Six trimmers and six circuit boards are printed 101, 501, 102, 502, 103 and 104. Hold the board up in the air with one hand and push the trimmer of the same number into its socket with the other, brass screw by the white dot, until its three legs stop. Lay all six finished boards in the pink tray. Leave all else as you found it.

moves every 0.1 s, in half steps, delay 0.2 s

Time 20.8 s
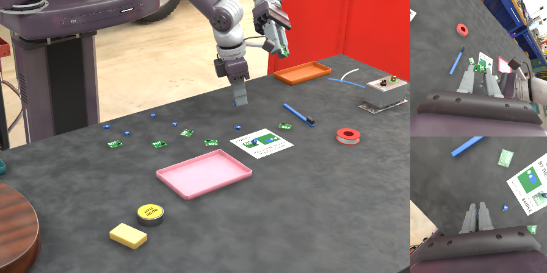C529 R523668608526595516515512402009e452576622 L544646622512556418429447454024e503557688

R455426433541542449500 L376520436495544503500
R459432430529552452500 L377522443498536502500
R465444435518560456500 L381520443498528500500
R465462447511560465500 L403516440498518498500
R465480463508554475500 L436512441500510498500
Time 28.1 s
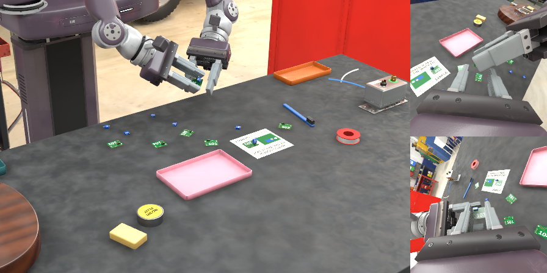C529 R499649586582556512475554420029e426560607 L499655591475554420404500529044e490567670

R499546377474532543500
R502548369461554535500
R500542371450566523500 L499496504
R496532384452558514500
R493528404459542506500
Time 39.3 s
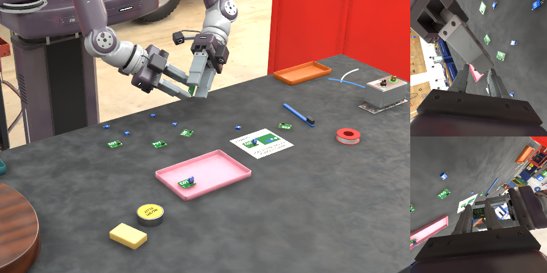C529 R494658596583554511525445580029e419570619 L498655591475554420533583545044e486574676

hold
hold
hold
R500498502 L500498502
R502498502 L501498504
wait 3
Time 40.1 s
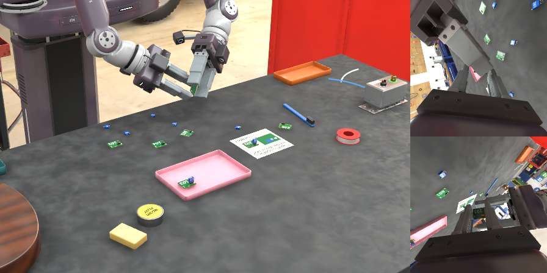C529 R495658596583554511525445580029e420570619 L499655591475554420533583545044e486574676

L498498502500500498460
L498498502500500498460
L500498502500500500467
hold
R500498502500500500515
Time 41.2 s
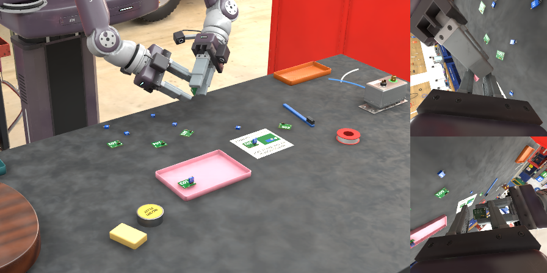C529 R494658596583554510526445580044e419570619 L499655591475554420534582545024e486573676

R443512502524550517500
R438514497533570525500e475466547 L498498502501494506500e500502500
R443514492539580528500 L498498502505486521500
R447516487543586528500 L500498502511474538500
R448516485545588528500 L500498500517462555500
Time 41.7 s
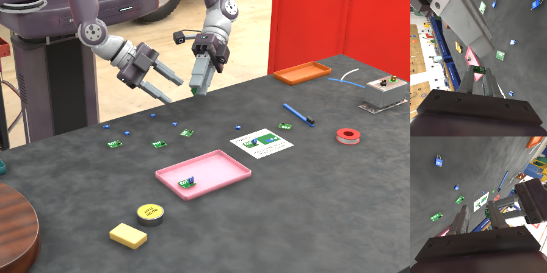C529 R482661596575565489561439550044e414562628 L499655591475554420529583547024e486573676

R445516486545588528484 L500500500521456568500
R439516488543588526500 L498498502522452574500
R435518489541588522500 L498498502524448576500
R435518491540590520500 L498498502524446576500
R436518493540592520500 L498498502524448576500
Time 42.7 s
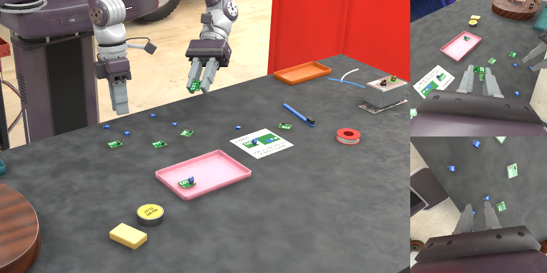C529 R450674591503600495516494401028e419559623 L499655591475555420404495526024e491567670

R495514503 L498496502518460561500
R498504502500502500500 L500496502514470544500
L500498502508480527500
hold
L498498502
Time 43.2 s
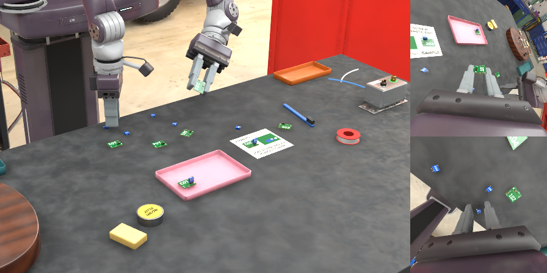C529 R448678591500600500503500400028e420563620 L499655591475554420415448491024e492566668

hold
hold
R497504504
R495510503500498500500
R495512503
R495512503
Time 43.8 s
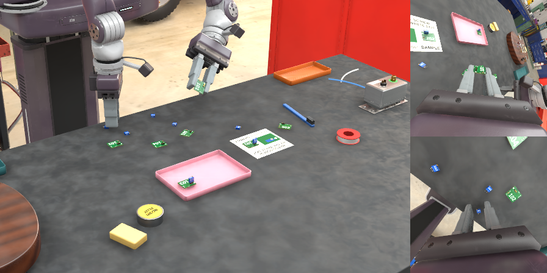C529 R447679592500600500503500400028e421564619 L499655591475554420416446489024e492566668

R495510503
R498510502
R498506502
hold
hold
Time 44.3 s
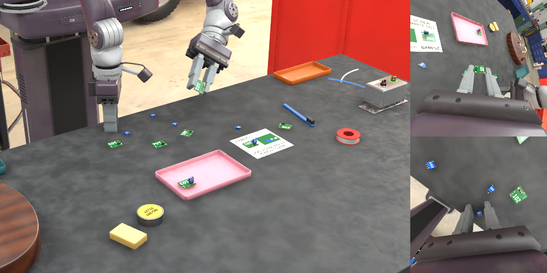C529 R447682592500600500504500400028e421565619 L499655591475554420416446489024e492566668

R498500502
R498496502
hold
hold
R500498502500498500472
hold
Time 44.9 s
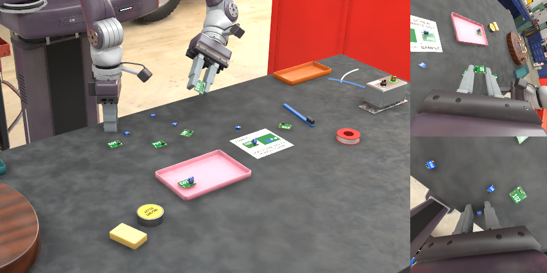C529 R447681592500600500504500400028e421565619 L499655591475554420416446489024e492566668

hold
hold
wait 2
R502484500500502498500
R508466497505502495500
R534442491519506480500
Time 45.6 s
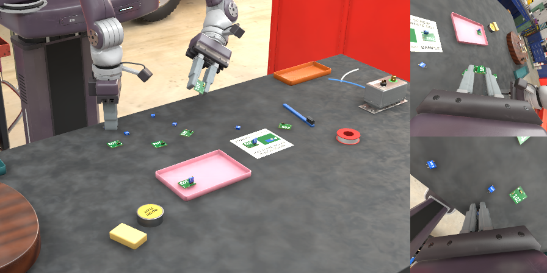C529 R447681592500600500505500400009e421564619 L499655591475554420416446489024e492566668

R563422480533512464500
R593414472541520449500
R614416465541528435500
R628418463530534425500
R634420468517538422500
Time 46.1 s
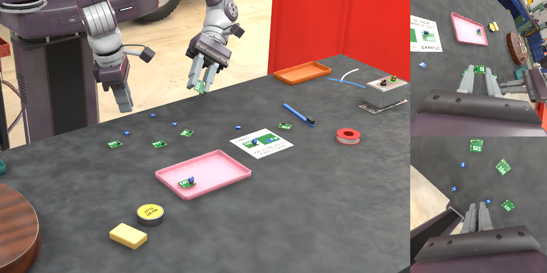C529 R463663587531592522496525403009e416561613 L499655591475554420416446489024e492566668

R633432484510542431500
R629448504511544447500
R604474524518536472500e528528532 Le501502496
R571496540525526491500
R536506535518514499500
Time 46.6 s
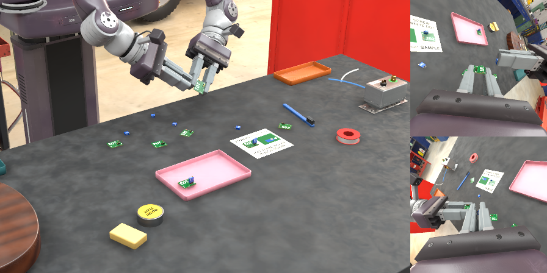C529 R501646583583555511480548414009e419569616 L499655591475554420416446489024e492566668

R507510523508506501500
R496506512
hold
hold
hold
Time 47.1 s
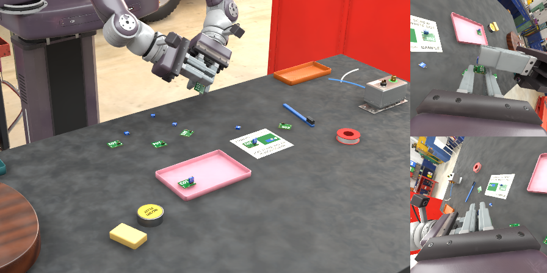C529 R506648588584554510474555420009e422570619 L499655591475554420416446489024e492566668

R498504502
R496506501
R496506499502500498500
R496504499
R497500504500500500500
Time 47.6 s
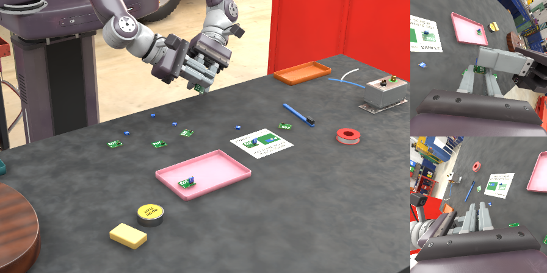C529 R505650588584553511475556421009e422571618 L499655591475554420416446489024e492566668

R497498508
R495498505
R496500501
R495500503
R495502505500498500500
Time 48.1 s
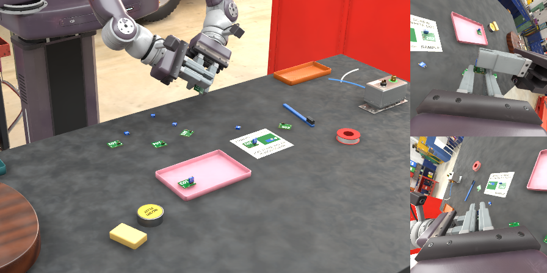C529 R505650588584553511475556421009e422571618 L499655591475554420416446489024e492566668

R492508511502496498500
R488516512503496496500
R488516512499502504500
R488514511494506511500
R490510511497502508500 L505488497
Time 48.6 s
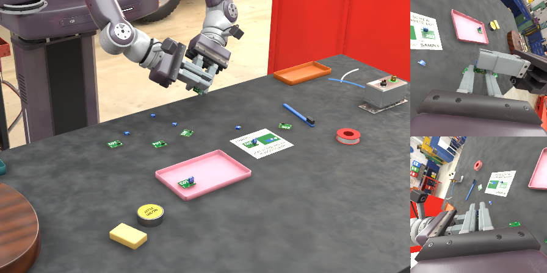C529 R504651589585552510475556421009e421572618 L498656592475555421417446489024e492566668

R493510509502496500500
hold
R495508503502498502500
hold
hold
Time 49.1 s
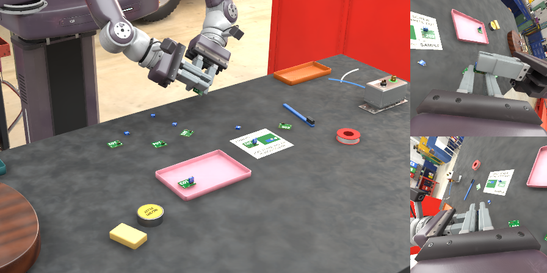C529 R504652590584553510475555421009e421572619 L498656591475555420417446489024e492566668

R493510509
R491512509
hold
hold
R493510509
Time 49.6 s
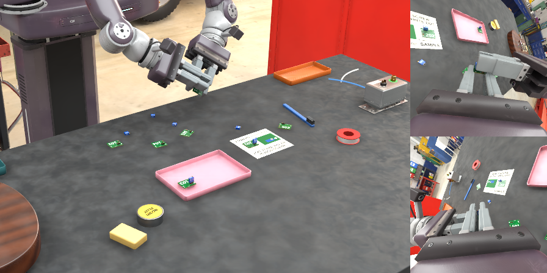C529 R503652590585552510475555421009e421572619 L498657592475555421417446489024e492566668

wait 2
R500498502
R505490497
R504492499
R500496500
hold
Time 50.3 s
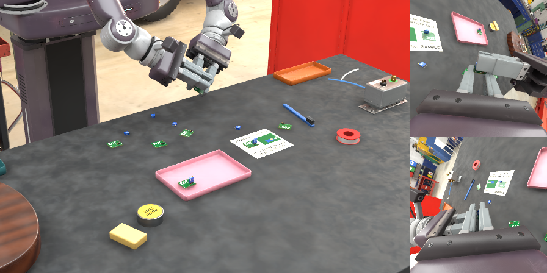C529 R504651589584554511475555421009e421571619 L499655591475554420416446489024e492566668

hold
R498498502500500500535
R497500504
hold
hold
hold
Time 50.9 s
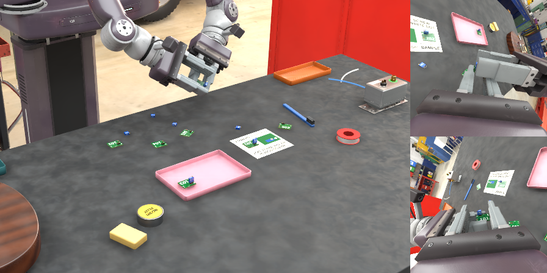C529 R504651589584554511475555421044e421571619 L499655591475554420416446489024e492566668

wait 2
R492498501 L498498502495512481500
R486498502 L498498502487526462500
R483500504 L498498502483536447500
R483500504500498498500 L500498502482540441500
R487502504 L500498502485536449500
R491504505 L500498502489526462500
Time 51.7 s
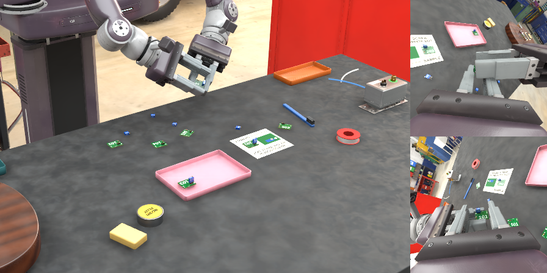C529 R501651590584553511475556421044e420570619 L499655591475554420403481517024e491567669

L500498502493514479500
R497498504500500500460
R499498504500500500460 L498498500
R499496504500500500471
hold
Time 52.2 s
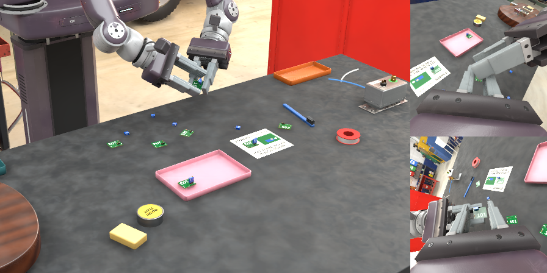C529 R500652590584553511475556421029e419571619 L499655591475554420405500530024e491567670

L498500500500500500520
hold
hold
R500498502
R498498500
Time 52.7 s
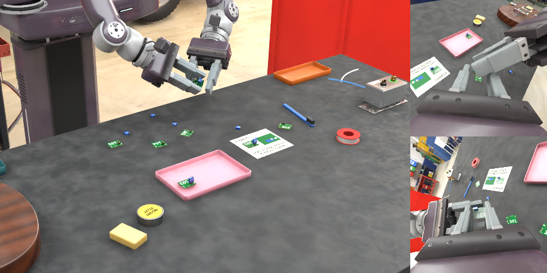C529 R500652590584553511475556421029e419570619 L499655591475554420405500530044e491568670

R497490494
R497482481496502501500
R501488450485512508500
R508502416472524516500
R512524397467536520500
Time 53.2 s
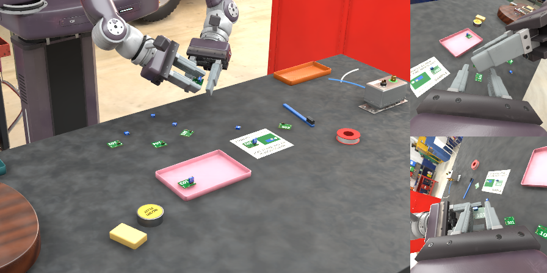C529 R500650584583556505471551419029e419569618 L499655591475554420405500530044e491567670

R515542391471544520500
R515550391477544519500
R513548389479544519500
R509546388475542519500
R506546396471536520500
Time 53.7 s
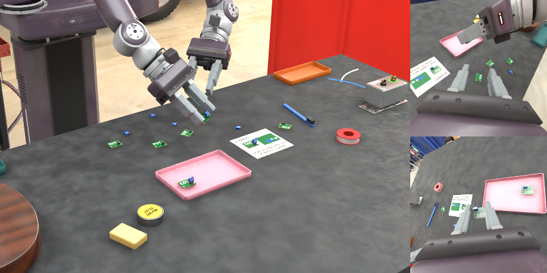C529 R504661554565567464436523427029e428579614 L499655591475554420405500530044e491567670

R503548420473526517500
R501548448479516509500
R499536476485508504500
R497520494494504501500
R498508502
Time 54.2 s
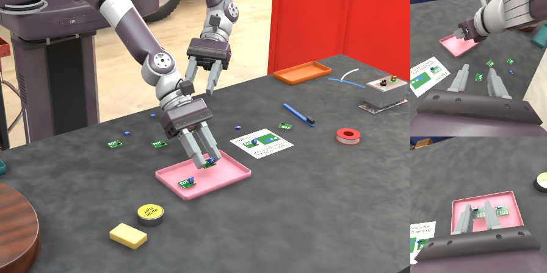C529 R505674535546565439420501440029e435600611 L499655591475554420405500530044e491567670

hold
hold
hold
R496506499
R494512499
R496510499
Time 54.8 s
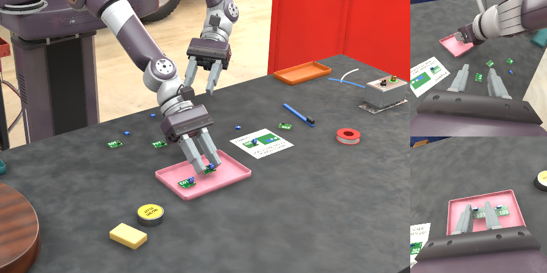C529 R505676535546564439420500440029e435602611 L499655591475554420405500530044e491567670

R498508502
hold
hold
hold
hold
R498498502500500500510
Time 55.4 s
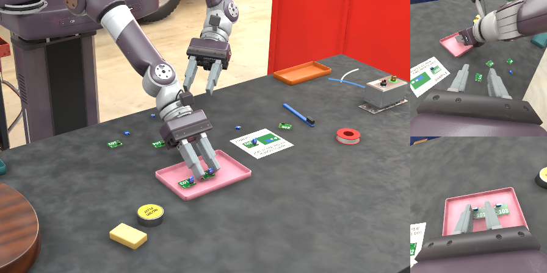C529 R504678534546564439420500440029e435605611 L499655591475554420405500530044e491567670

R498498502500500500507
hold
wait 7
R498488502
R498478502500500498508 L498498502502498500500
R498470502 L490496497508496501500
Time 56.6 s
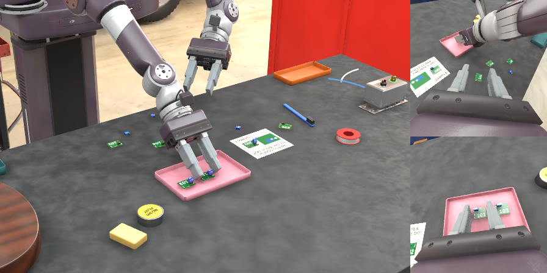C529 R504678534546564439420500440036e435604611 L499655591475554420405500530044e491567670

R491464505500496500500 L481496491516492502500
R468448510502484502500 L459506478534480505500
R441434516504472501500 L436520465550462505500
R410434524506462499500 L423526457549442497500
R391444531506456497500 L419528459542428488503
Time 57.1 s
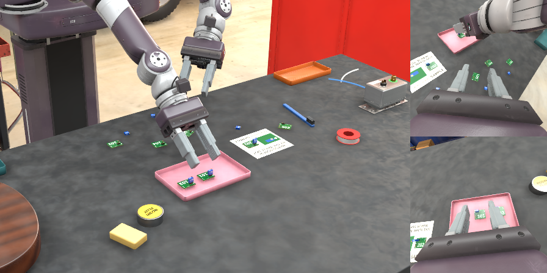C529 R500667536551565443425500434044e428590611 L493657587482568429402492517044e481561664

R386446537501454492500 L414528462527426480500
R390446537497456490500 L414528464508430473500e382566465
R404448535493464489500 L412526464485446474500
R423456528489472488500e445472506 L415526460467464477500e445556492
R453470520491480491500 L429534470462482485500
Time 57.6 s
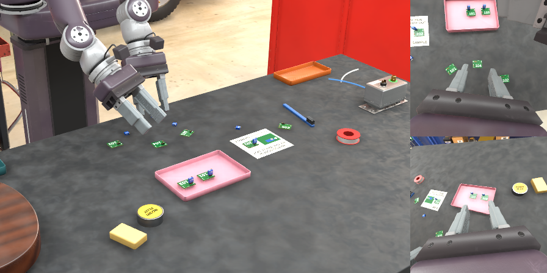C529 R471651545573560467456504410044e404573614 L470665575531582452411507454047e451572653

R476484511495490495500 L447538476465492491500
R491496509 L471534488478498497500
R499494506500498500500 L490520499
L497510504496502499500
R500498502
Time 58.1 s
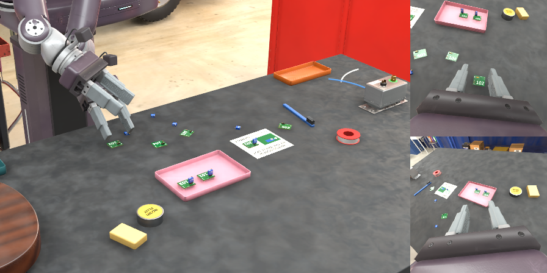C529 R462646548579554472467501406044e399570615 L455674569546564438419501441047e440588652

hold
hold
Re500498498 Le507520519
L502498502
L500502502
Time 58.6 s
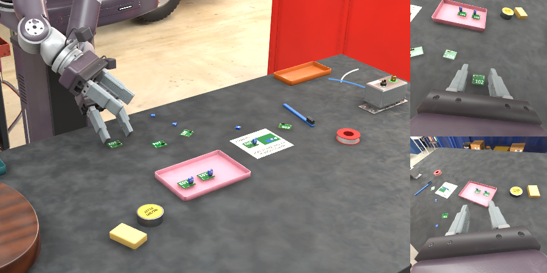C529 R461646548579554473467501406044e399570615 L455675569545563437419501442047e441590654

L494508501500502502500
L492514501
L496512501
L500506502
hold
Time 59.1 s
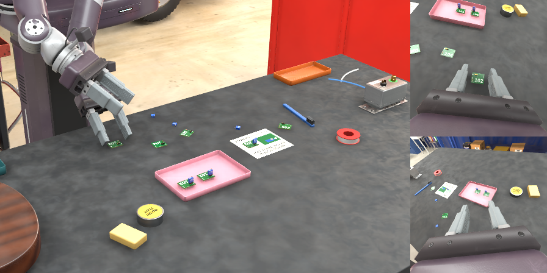C529 R462646548579554473467501406044e399570615 L454677568544564437418500443047e440593654

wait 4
L499500504
L499502504
hold
hold
L499500504
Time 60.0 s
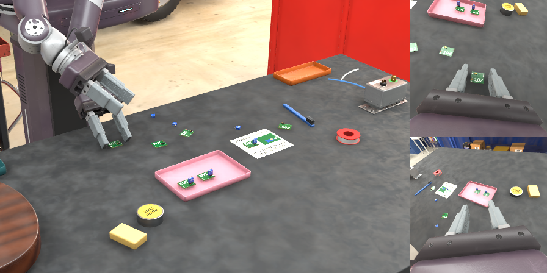C529 R462646548579554473467501406044e399570615 L454678568544563437418500443047e440594654

L499498504
hold
L500498502500500500500
L502498502500500500460
L502498502500500500460
L502498502500500500460
L499498504500500500490
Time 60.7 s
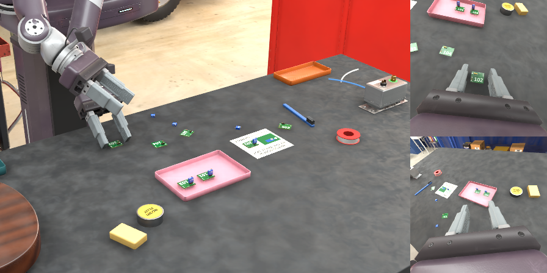C529 R462646548579554473467501406044e399570615 L454678569544564437418500443029e441594654

L499498504500500500490
L500498502500500500490
hold
hold
hold
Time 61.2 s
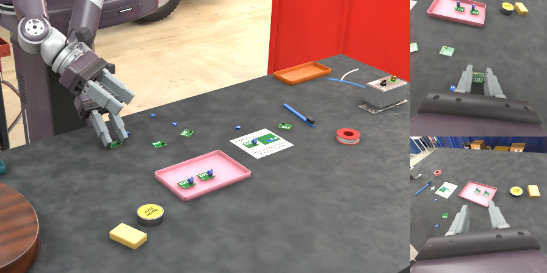C529 R462646548579554473467501406044e399570615 L454678569544564437418500443029e440594654

hold
L501486504
L507472505502500502500
L527452512505504511500
L550438519507508519500
L573440528510510528500
R503498505 L588448534508512531500
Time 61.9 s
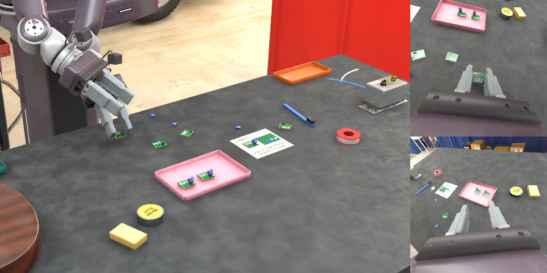C529 R461646548580554473467501405044e399570615 L460669570537569437416495446029e447582657

R510500514498494498500 L594450539504514529500
R522502527496488497500 L594450539498516526500
R547508555496476497500e521496493 L594450539492518525500
R569514584494466499500 L591452541487520524500
R579520602496466499500 L589452541480522526500
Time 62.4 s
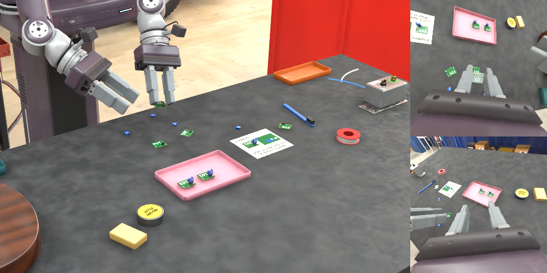C529 R468647554583553481477500403044e401570614 L485655580508575434413473459029e468566669

R580524610500470502500 L581456540474524527500
R575526615502472502500 L560474533472524524500
R571526615504474503500e546504518 L537496525473522520500
R570518594504480501500 L514508514482512512500
R567508570504486501500 L499510506494504503500
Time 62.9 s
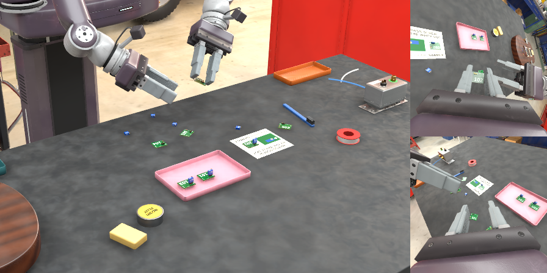C529 R489654583584554504505499400044e412572619 L503647589477557421416448486029e485571679

R547502541502492500500 L494506503
R526498518 L494502501
R511494506
hold
R500498500
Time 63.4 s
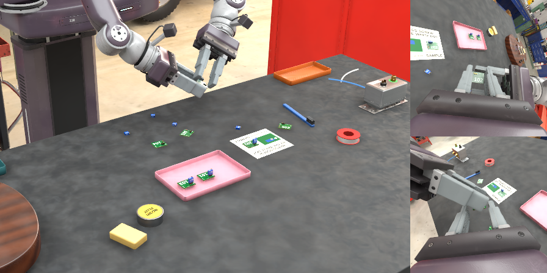C529 R501655593583554510512501401044e419574621 L503649589475555420417446489029e486574679

hold
hold
L497496504
L497496506
L497496506
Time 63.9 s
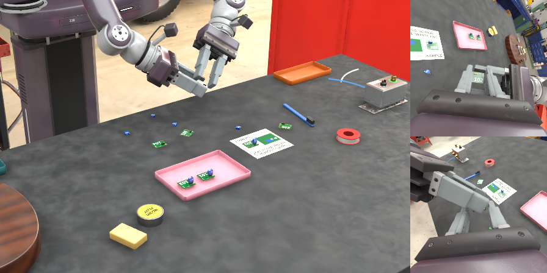C529 R501655593583554510512501401044e419574621 L503649590475555420417446489029e486573679

L497496506
hold
hold
hold
R498498502500500500460
R498498502500500500460 L500498502
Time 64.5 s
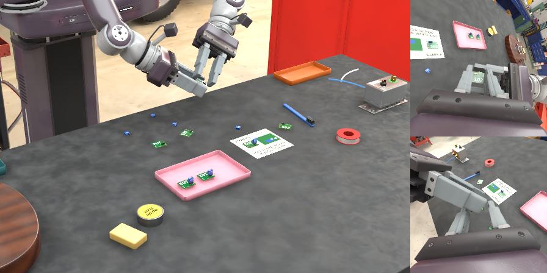C529 R501655593583554510512501401044e419574621 L503648590475555420417446489029e485573679

R500498502500500500472
hold
L498498502500500500515
hold
hold
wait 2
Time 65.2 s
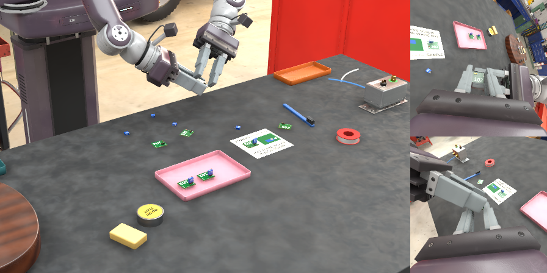C529 R501655593583554511512501401024e419574621 L503649590475555420416446489029e485573679

hold
R498498502 L498498502
hold
L502492502
L508484503
L512476504
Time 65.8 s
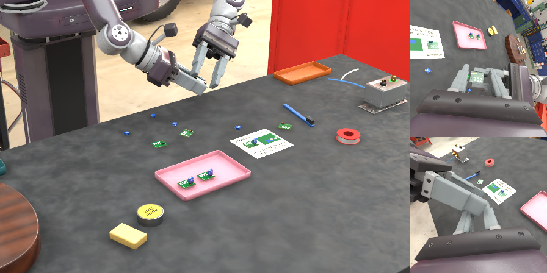C529 R501655593583554510512501401024e419574621 L503648590475555420416446489044e485573680

L516472502
R495498495502502500500 L518472502
R486494484508510499500 L516474504
R467490459520524501500 L508482503
R443484430532540502500 L502488500
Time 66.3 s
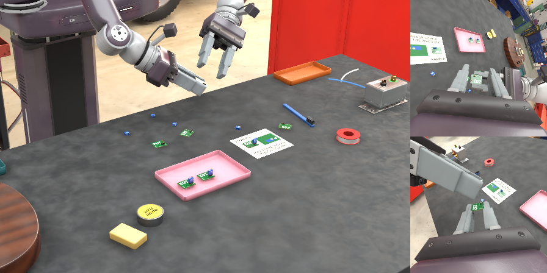C529 R500655591584554509508504400024e418573621 L508642591475555420416446489044e487569681

R426478407542552502500 L494500501502502498500
R417476396549558499500 L483512504511504493500
R421478398547558498500 L464532509526508485500
R430482410539552497500 L439554518543514478500
R447486434529538496500 L420568525552518475500
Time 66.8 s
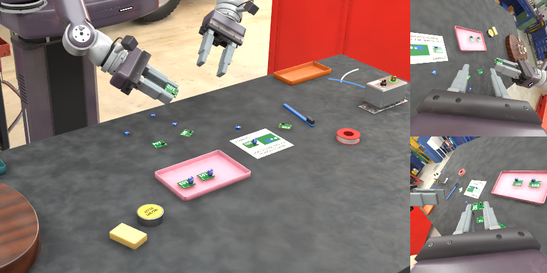C529 R481650567584554490464542416024e409567613 L504644592476564427413452487044e485566679

R469490461519524497500 L407572530555522479500
R486494482508512499500 L405574533557524482484
L406574539562526476500
L422570538556524473500
R498496502 L448564529544518476500
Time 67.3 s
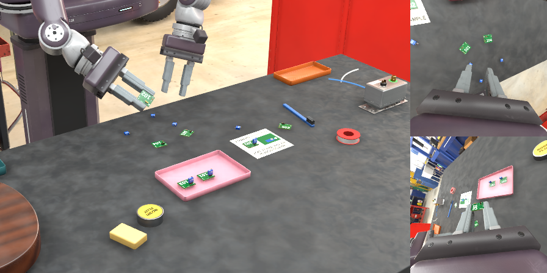C529 R473648557582554482449554433024e406565610 L477667601485597481402483490028e474562662

L469552520527510483500
L486534510511504491500
L497516506
hold
hold
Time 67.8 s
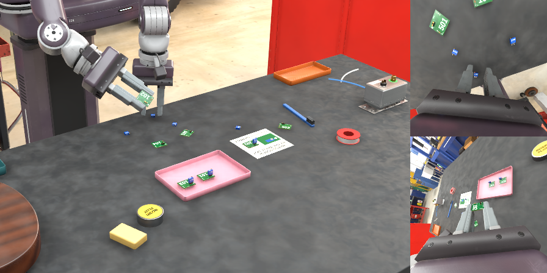C529 R472648557582554482450554433024e406565610 L471678604495600499400495495028e467571653

L500498502500500500500
hold
hold
hold
R501498504 L501498504
hold
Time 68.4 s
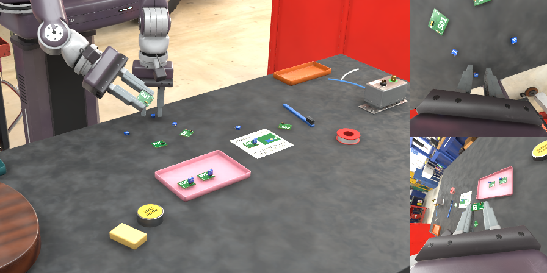C529 R472648557582554482450554433024e405565610 L471678604495600499400495495028e467571652

R501498504
L502498502
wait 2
L501506506500496500500
L503512510500492500500
L503512508
